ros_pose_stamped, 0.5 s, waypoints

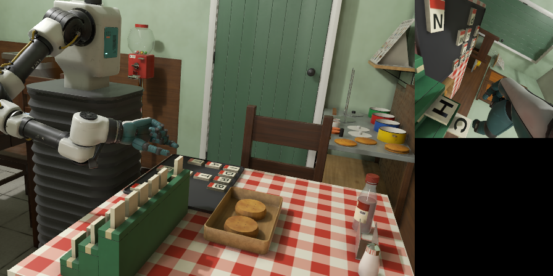R 472 -323 178, 97 6 -23, -6 100 2, 31, tips 15 15 124, 15 78 125, 6 44 73, -10 41 63, -21 39 57. Base. Camera 853 -1178 498, -29 91 -29, 94 33 7
pose: {position: {x: 0.4717, y: -0.3227, z: 0.1782}, orientation: {x: -0.017, y: 0.783, z: 0.026, w: 0.621}}
gripper: {position: 0.0308}
thumb: {thumb_x: 0.0154, thumb_y: 0.0150, thumb_z: 0.1243}
index: {index_x: 0.0149, index_y: 0.0781, index_z: 0.1255}
middle: {middle_x: 0.0064, middle_y: 0.0435, middle_z: 0.0731}
ring: {ring_x: -0.0099, ring_y: 0.0410, ring_z: 0.0632}
little: {little_x: -0.0214, little_y: 0.0388, little_z: 0.0567}
base: {forward: 0.0000, left: 0.0000, turn_left: 0.000}

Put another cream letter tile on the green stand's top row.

pose: {position: {x: 0.4982, y: -0.1829, z: 0.1147}, orientation: {x: -0.027, y: 0.925, z: 0.068, w: 0.373}}
gripper: {position: 0.0301}
thumb: {thumb_x: 0.0154, thumb_y: 0.0157, thumb_z: 0.1243}
index: {index_x: 0.0154, index_y: 0.0786, index_z: 0.1255}
middle: {middle_x: 0.0064, middle_y: 0.0434, middle_z: 0.0744}
ring: {ring_x: -0.0098, ring_y: 0.0399, ring_z: 0.0657}
little: {little_x: -0.0211, little_y: 0.0390, little_z: 0.0601}
